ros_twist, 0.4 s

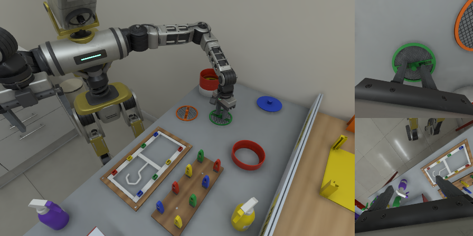R 356 -188 314, 0 0 -100, 0 100 0, 110. L 387 461 21, 0 0 -100, -100 0 0, 35. Base. Camera 874 -64 675, -62 35 -70, 52 86 -3

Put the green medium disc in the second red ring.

right_twist: {linear: {x: 0.000, y: 0.000, z: 0.000}, angular: {x: 0.00, y: 0.00, z: 0.00}}
right_gripper: {position: 0.110}
left_twist: {linear: {x: 0.000, y: 0.000, z: -0.001}, angular: {x: 0.00, y: 0.00, z: 0.00}}
left_gripper: {position: 0.000}
cmd_vel: {linear: {x: 0.000, y: 0.000}, angular: {z: 0.000}}
